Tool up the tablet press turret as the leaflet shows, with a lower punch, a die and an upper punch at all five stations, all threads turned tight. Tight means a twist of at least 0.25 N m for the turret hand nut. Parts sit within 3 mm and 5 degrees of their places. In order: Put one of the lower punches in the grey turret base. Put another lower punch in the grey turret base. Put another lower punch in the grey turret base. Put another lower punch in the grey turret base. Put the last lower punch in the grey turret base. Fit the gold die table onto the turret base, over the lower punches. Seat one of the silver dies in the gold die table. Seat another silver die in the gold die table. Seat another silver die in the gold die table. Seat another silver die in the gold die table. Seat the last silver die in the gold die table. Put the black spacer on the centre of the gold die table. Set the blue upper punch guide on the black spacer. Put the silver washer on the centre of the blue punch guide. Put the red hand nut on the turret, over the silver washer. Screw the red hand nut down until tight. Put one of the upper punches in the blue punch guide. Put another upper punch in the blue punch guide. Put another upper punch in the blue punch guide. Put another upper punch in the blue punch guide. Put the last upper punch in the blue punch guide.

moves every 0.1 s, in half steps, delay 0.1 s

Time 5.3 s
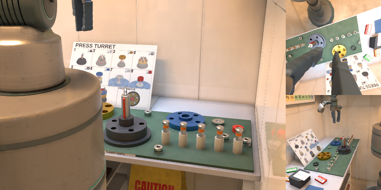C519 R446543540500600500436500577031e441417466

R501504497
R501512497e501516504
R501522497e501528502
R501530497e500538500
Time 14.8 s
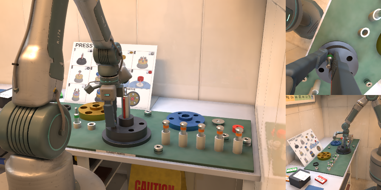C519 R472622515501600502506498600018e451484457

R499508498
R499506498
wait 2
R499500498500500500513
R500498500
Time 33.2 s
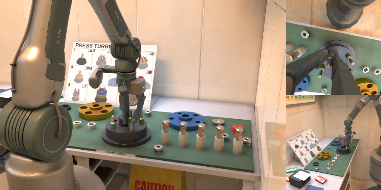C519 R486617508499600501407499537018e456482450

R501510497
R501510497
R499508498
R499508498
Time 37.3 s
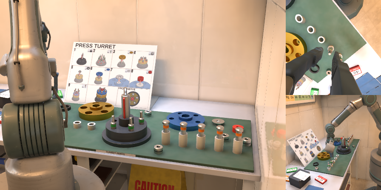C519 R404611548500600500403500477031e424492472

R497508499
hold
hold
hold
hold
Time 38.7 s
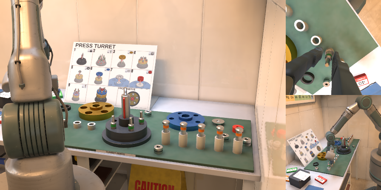C519 R404627548500600500403500476031e422498479

hold
hold
hold
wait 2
R501482497
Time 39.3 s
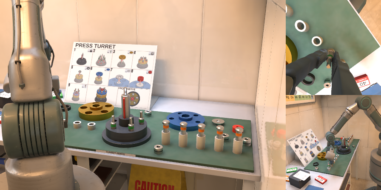C519 R405627548500600500403500476018e422498480

R501454497
R509426496502498499500
R526406492500496500500
R554416488500494500500
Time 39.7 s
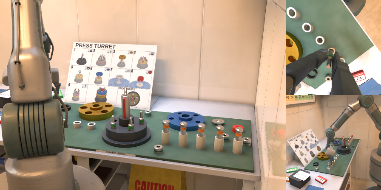C519 R407615548500600500403500475018e425493473

R587446483500492500500
R611480479500492500500
R619494476500492500500
R620496475499492498500
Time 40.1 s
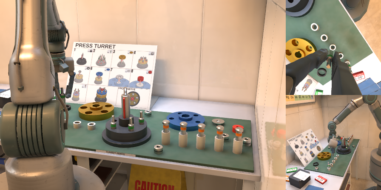C519 R427609544498600500405499469018e434488466

R619496476499492498500
R620498478499492498500
R620498478499492498500
R620498478499492498500
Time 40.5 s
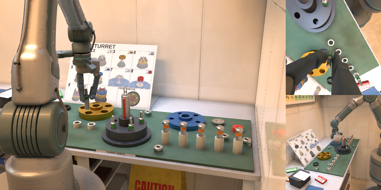C519 R450608540498600500407498464018e443486464

R619498476499492498500
R615498478501494497500
R608498478501494497500
R593500481499494498500
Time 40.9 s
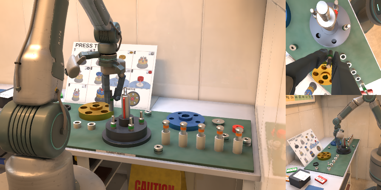C519 R473608535498600500409498459018e452487462

R577504485499494498500
R555510489
R536518493501498497500
R518516495499498498500
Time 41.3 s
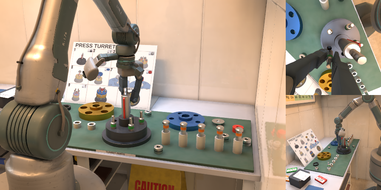C519 R485611533498600499410498457018e457488463

hold
hold
hold
R499498498
hold
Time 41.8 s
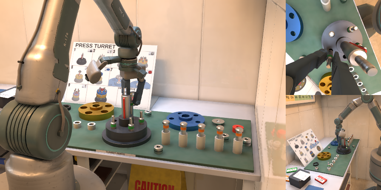C519 R486612533499600499410498456018e458489464

hold
hold
R501500497502500499500
R501504497
R501508497
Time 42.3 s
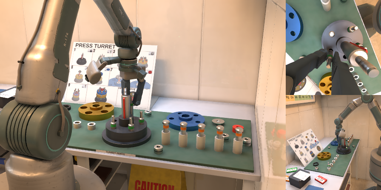C519 R486613532499600499410499456018e458489464

R501508497503500501500
R501510497
R499508498
R499510498
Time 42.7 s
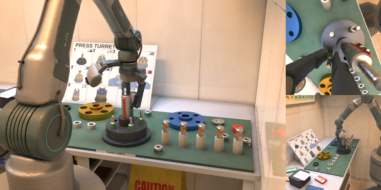C519 R486615532499600500410499456018e458489465

R499508498
R501510497
R499508498
R499510498
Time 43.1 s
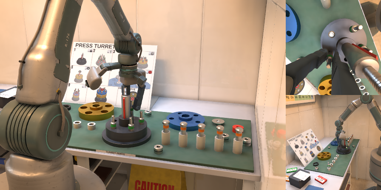C519 R486618532499600500410499456018e459490466

R499508498
R501508497
R502508499
R502510499
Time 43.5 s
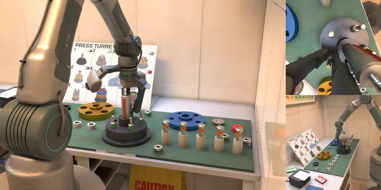C519 R486620532499600500410499456018e459491467

R499510498
R499510498
R499508498
R499508498
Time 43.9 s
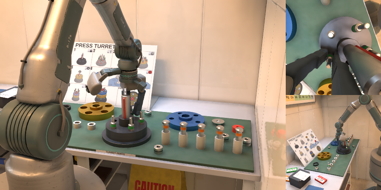C519 R486623532499600500410499456018e460492469

hold
hold
R501500497500500500513
R501498497
R499496498
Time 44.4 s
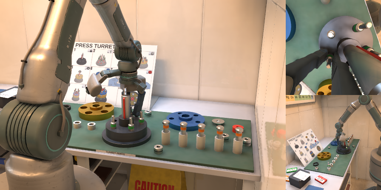C519 R486624532499600500410499456018e460492469

R498494497
R496492498
R498474497
R498450497
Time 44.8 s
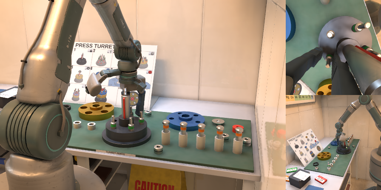C519 R486623532499600500410499456031e459491468

R498420497
R493404497
R471400503
R443410509
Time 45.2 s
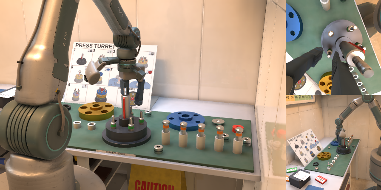C519 R485607532499600501410499456031e455486459

R415430513497498499500
R401450518
R391468520500498500500
R388478520501498502500
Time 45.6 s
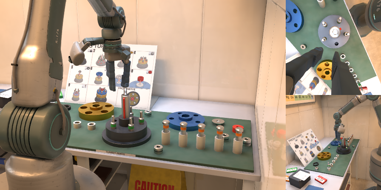C519 R468594536500600500411500455031e447483455

R385484519
R385488519499498503500
R385494519
R386496521501498502500
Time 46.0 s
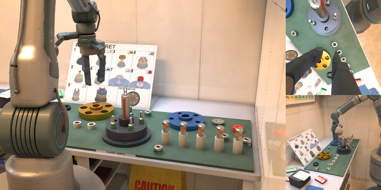C519 R445591540500600500411500454031e439483456

R385500519501498502500
R385504519
R385510519501498502500
R388514520
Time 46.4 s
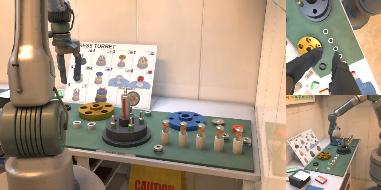C519 R422592545501600500412501453031e432485461

R391524520501498502500
R392532519499498503500
R404544519
R421552515
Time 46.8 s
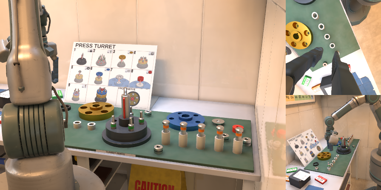C519 R400597549501600500412501452031e422490469

R443556509501498502500
R465556505
R482546502
R493536500
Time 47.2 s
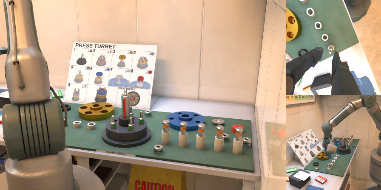C519 R390609552501600499413500451031e417496475

R496518498
R501508497
hold
hold
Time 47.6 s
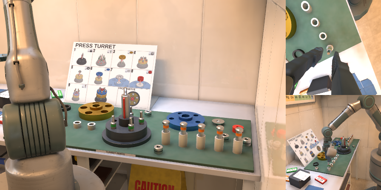C519 R389613552500600500413500451031e417497476

hold
R501504497
R503526498
R507546496
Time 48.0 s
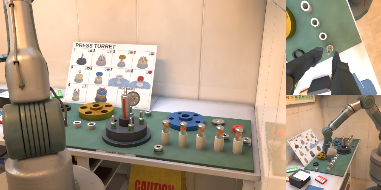C519 R390615552500600500413500451031e416497477

R505554497501500502500
R503550498
R501538497
R502526499502500499493
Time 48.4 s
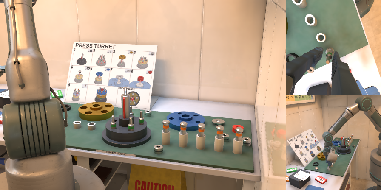C519 R390625551500600500413500451031e415501481

R503510501
R506502501501500502479
hold
R502496499500500500500
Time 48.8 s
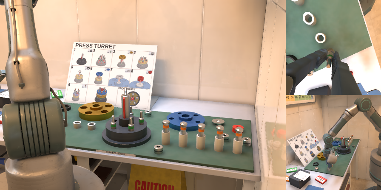C519 R391627552499600500413499451018e416501482

hold
hold
hold
R501488497
R501464497
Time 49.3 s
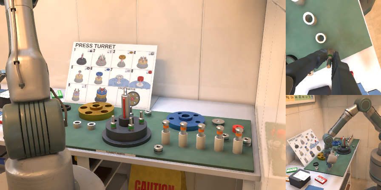C519 R391627552500600500413500451018e415501482

R505436497500496500500
R517412493500486500500
R537414487500474500500
R567438477500466500500
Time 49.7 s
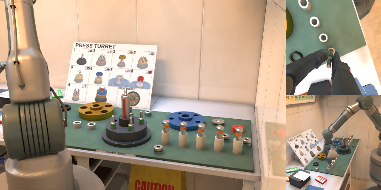C519 R393614551500600500416500446018e419495474

R591468470500462500500
R604488469499460498500
R606494468499460498500
R606498468499460498500
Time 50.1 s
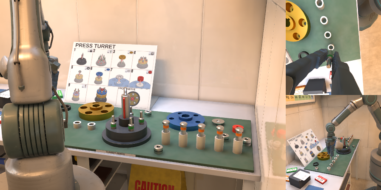C519 R411608546499600500434499425018e429489468

R606498468501460497500
R606498468501460497500
R604496469499460498500
R606496468499462498500
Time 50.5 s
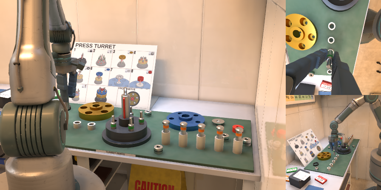C519 R432609540498600500458500409018e437486463

R606498468498462497500
R606498468499460496500
R604498469501460497500
R600498469501462497500
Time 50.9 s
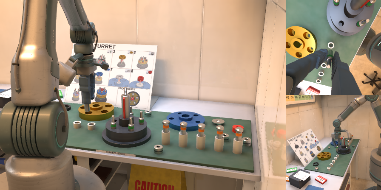C519 R453608533499600499484499401018e444484459

R592500472499466498500
R577504478498472497500
R560508482499478498500
R538514489501484497500
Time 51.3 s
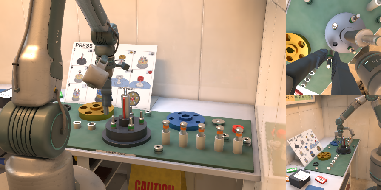C519 R470609528499600499507499400018e450484458

R522516493501488497500
R508510497
hold
hold
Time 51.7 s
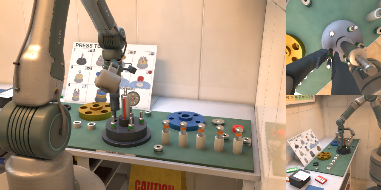C519 R474612527500600499514499401018e451485459

hold
R501498497
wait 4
R502502499
R502506499
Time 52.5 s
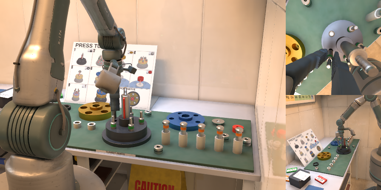C519 R474613527500600499514499401018e451485459

R503510498
R501510497
R501510497
R499508498
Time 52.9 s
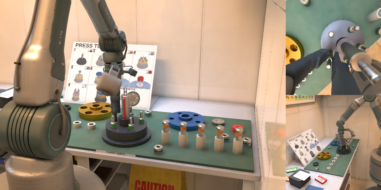C519 R474615527500600499514499401018e452486461

R499508498
R501510497
R501510497
R501508497
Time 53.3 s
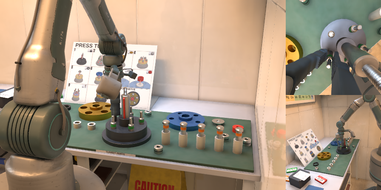C519 R474618527500600499514499401018e453487462

R499508498
R499508498
R500510500
R502510499
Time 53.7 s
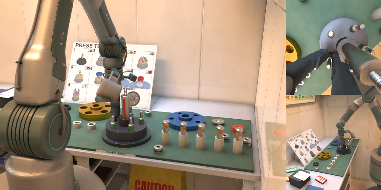C519 R474620527500600499514499401018e453488464

R501510497
R501508497
R499508498
R499508498
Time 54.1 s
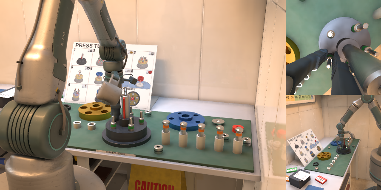C519 R474623527500600499514499401018e454489465

hold
hold
R501500497498500501513
R501498497
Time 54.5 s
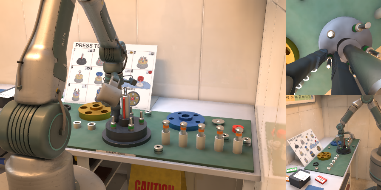C519 R474623527500600499514499401018e454489466

R499496496500500500500
R501494494
R501492494
R501476494
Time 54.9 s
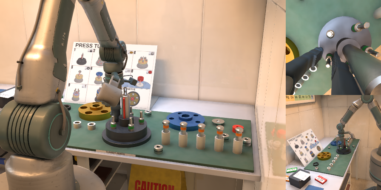C519 R474623527500600499514499401031e454489465

R502452496
R501424497
R500406500500502500500
R488402515500512500500
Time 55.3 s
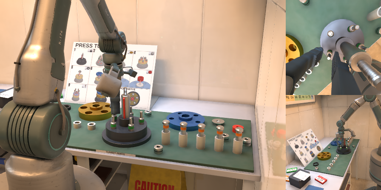C519 R474610526500600499514499401031e451484457

R471412536497524499537
R454434560497532499500
R442454575498534501500
R437476583497534502500
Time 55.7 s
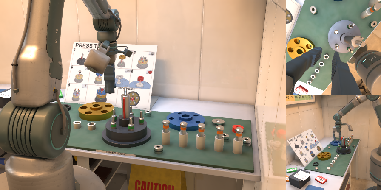C519 R467596537500600497494498400054e447484458

R435490587497532502500
R434506585498532501500
R436516584501532502500
R442536575501532502500
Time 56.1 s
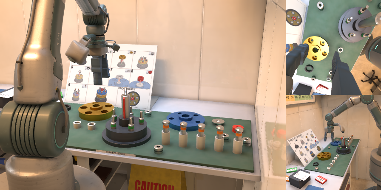C519 R454596555499600495471495404068e444491472

R451556567499532503500
R461572550499530503500
R475576534501528502500
R485570517501522502500
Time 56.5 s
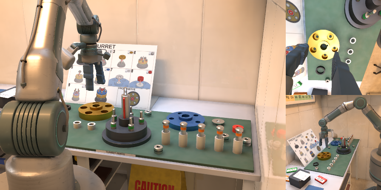C519 R446610566498600494451494413068e442501485

R493560507501518502500
R498546501501514502500
R500532500503512501500
R501518497
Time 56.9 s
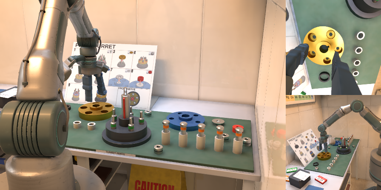C519 R445620567497600494442493419068e442505490

hold
hold
hold
hold
R502504499
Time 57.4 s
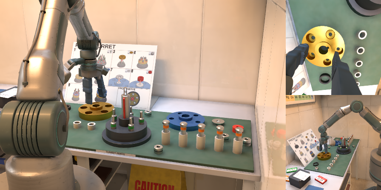C519 R445621567497600495441494419068e442505490

R504522499
R504538499498500501500
R503538498
R502526499501500502491
